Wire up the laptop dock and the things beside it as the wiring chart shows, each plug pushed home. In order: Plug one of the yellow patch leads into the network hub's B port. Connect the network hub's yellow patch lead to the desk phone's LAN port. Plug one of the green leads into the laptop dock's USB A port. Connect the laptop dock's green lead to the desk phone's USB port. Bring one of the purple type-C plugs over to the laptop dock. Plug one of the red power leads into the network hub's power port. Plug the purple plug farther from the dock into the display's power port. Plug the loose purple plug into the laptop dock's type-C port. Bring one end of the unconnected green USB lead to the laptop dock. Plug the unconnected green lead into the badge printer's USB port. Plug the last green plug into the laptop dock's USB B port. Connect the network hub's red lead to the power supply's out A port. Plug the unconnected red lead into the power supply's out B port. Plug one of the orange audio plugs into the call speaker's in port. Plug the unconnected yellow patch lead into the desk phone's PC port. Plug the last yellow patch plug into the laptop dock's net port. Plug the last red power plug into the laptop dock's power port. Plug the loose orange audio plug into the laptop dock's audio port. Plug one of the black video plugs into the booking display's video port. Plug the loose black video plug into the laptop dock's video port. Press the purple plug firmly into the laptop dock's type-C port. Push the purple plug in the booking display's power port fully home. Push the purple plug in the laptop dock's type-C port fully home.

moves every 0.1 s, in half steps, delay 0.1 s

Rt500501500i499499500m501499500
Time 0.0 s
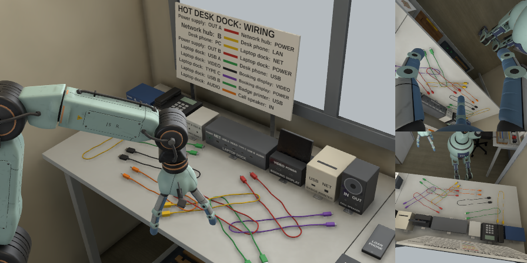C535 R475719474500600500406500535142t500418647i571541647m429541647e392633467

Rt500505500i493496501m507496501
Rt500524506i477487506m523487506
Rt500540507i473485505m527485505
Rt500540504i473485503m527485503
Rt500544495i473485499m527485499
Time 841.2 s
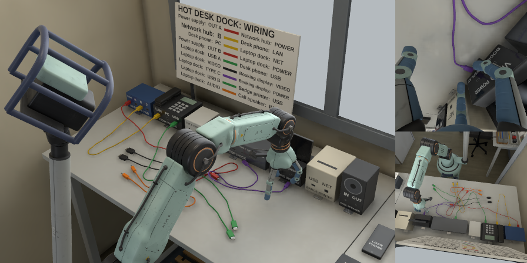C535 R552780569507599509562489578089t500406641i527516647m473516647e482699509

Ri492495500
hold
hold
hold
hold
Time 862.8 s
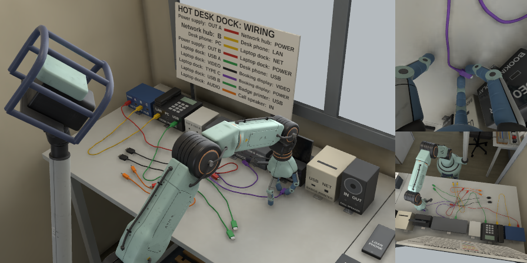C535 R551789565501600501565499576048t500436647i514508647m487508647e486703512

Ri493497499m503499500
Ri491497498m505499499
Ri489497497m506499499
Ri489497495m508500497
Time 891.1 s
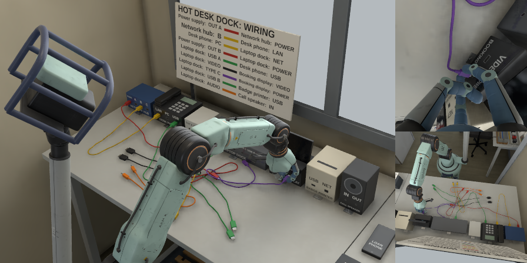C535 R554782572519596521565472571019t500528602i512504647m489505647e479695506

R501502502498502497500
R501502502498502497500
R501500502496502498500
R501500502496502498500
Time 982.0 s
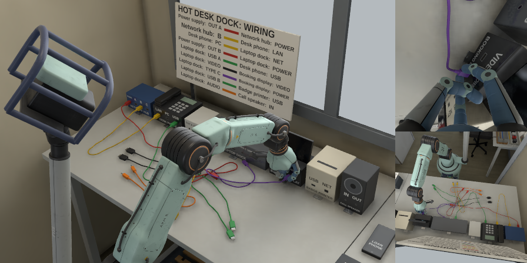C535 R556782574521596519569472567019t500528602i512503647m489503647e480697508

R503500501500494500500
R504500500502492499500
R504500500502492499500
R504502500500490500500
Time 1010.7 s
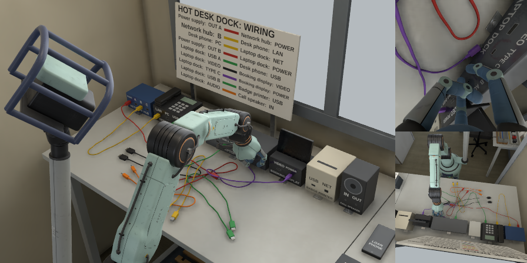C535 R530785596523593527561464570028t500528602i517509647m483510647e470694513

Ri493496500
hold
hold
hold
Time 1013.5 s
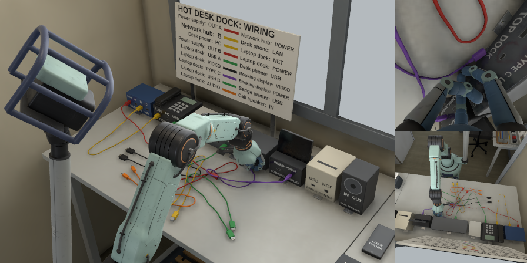C535 R530789596523593527561464571016t500528602i509505646m491505647e471696514

R487500486
R480500477
R479500475
R480500477
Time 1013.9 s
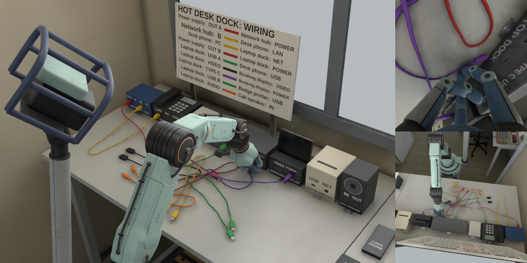C535 R527789593523593527560464571016t500528602i509506647m491505647e469693512

R481500479i499499499
R479500480
R479500480i500499500
R479500480
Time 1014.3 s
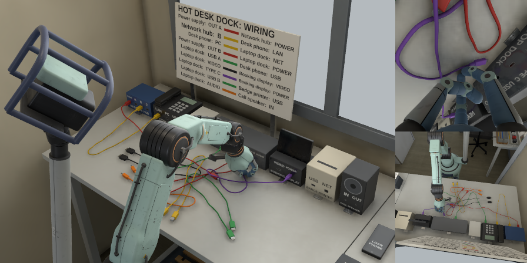C535 R523789588524593527560464571015t500528602i508505646m491505647e467690508

R479500480
R484500484
R493500492
hold
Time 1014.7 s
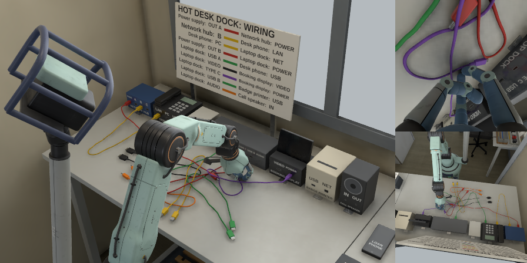C535 R519789585524593527560464571016t500528602i509505647m491505647e464687504

hold
hold
Ri500500499
hold
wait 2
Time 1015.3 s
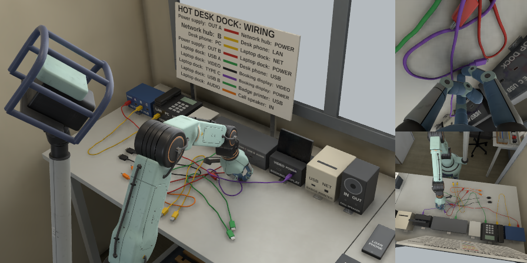C535 R519789585523593527560464571016t500528602i508505646m491505647e464687504

Ri500500501
hold
R501496502
R503488505
R507482508
R506478506
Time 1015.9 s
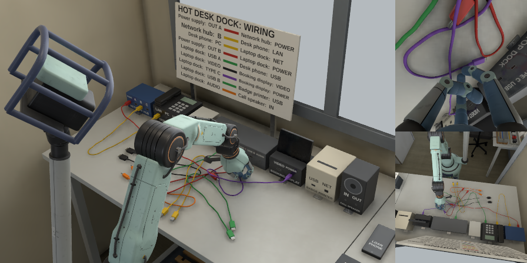C535 R519788585523593527560464571016t500528602i508505647m491505647e464687504

R505480504
R502488503
hold
hold
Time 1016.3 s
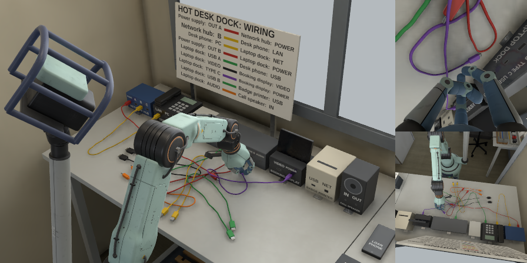C535 R520784586523593527560464571016t500528602i508505647m491505647e464687504

Ri506504500m494504500
Ri508505500m492505500
Rm493504500
hold
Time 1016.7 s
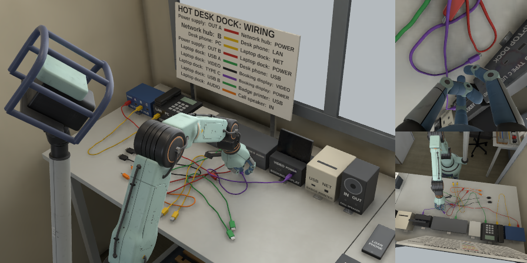C535 R520784586523593527560464571024t500528602i514508647m486508646e464687504

hold
hold
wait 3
R498498504498498501500
R495498507497494502500
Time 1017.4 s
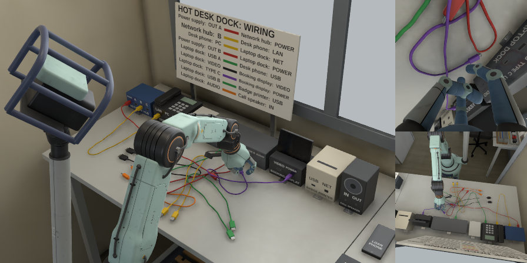C535 R520784586523593527560464571028t500528602i516510647m484510647e464687504

R494498513492482507500
R493498516485470511500
R496498516479464512500
R496500516477462511500
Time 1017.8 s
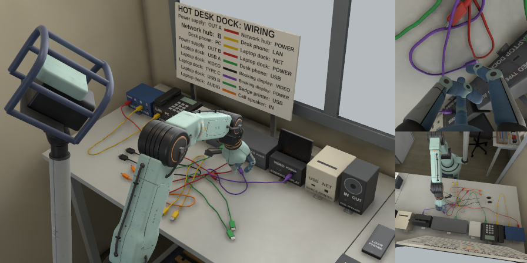C535 R518784589514597522549474583028t500528602i516510647m484510647e466689507

R495502515478462510500
R494504513477462509500
R495508512478466506500
R495512512483472503500
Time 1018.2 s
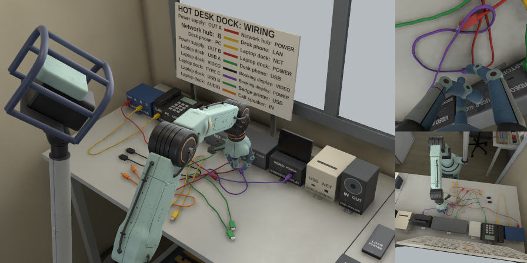C535 R517784592502600507524493597028t500528602i516510647m484510647e471697516

R497512506489484502500
R499510503
hold
R500502500500500500500
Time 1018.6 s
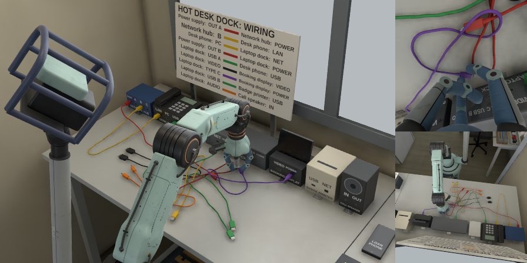C535 R516786593500600501514499599028t500528602i516510647m484510647e472702521

R500500500
hold
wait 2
R503500501500498500500
R505500501500494500500
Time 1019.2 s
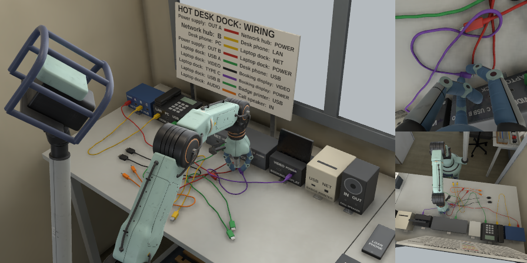C535 R516786593500600501514499599028t500528602i516510647m484510647e472702521

R505500501503486501500
R505500501503478501500
R507498500502472499500
R508500502502470499500
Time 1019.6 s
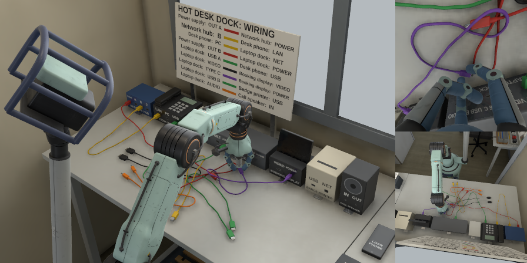C535 R518786593500600502501498600028t500528602i516510647m484510647e473702521

R506502503503474501500
R505502501503480501500
R504502500502488499500
R503502501500494500500
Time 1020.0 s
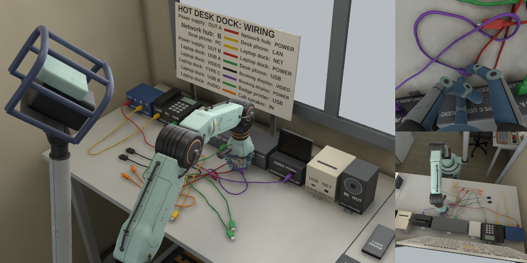C535 R519787594499600504483496599028t500528602i516510647m484510647e474703521

hold
hold
hold
R500500500
hold
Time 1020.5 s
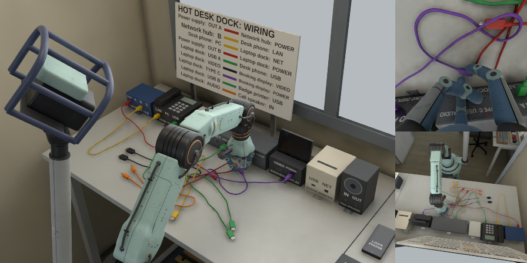C535 R519787594499600504482496598028t500528602i516510647m484510647e474703521

hold
R500502500
R501504502500498500500
R501506502
R503506501
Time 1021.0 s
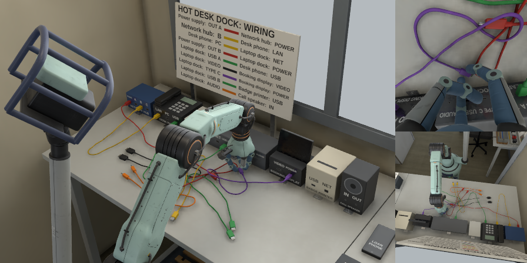C535 R519787594499600504481496598028t500528602i516510647m484510647e474703521

R502506499
R500504500
R500504500
hold
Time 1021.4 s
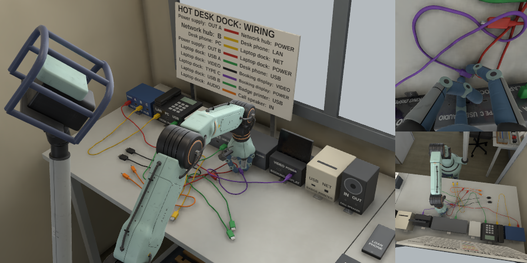C535 R520788594499600504481496598028t500528602i516510647m484510647e474704522

R500504500
hold
R500500500
Ri501500500
hold
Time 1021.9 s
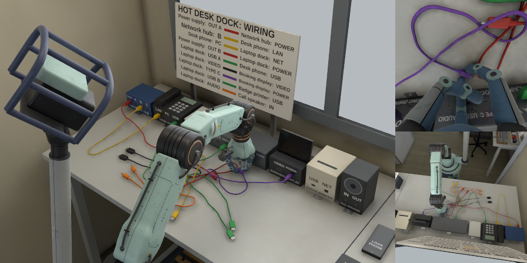C535 R520789594499600504481496598028t500528602i516510647m484510647e475704522

hold
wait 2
R498498501
hold
hold
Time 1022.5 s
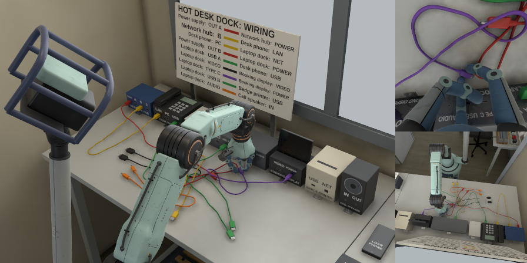C535 R520789594499600504481496598028t500528602i517510647m484510647e474704522

hold
hold
Ri493496500m505497500
hold
hold
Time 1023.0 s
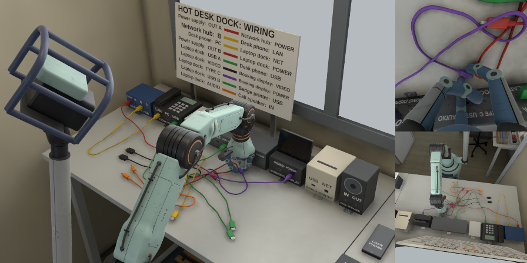C535 R519789594499600504481496598027t500528602i516509647m484509647e474704522

Ri496498499m503498499
Ri494498498m505498498
Ri492498497m507498498
Ri491498496m508499497
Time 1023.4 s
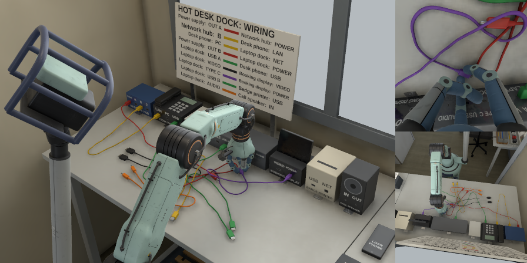C535 R519789594499600504481496598022t500528602i512506647m486507647e474704522

Ri490498496m510499497
Rm511499496
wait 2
R497498499
R496494500
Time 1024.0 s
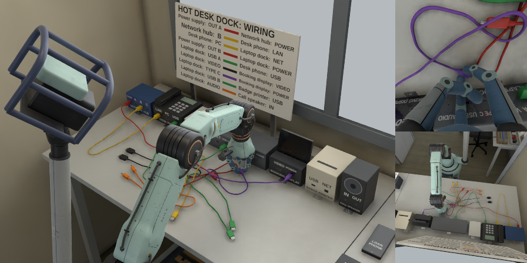C535 R520789594499600504481496598021t500528602i511506647m487507647e474704522

R492492502501496497500
R488490507499490494500
R482492508499486491500
R480494509499484491500
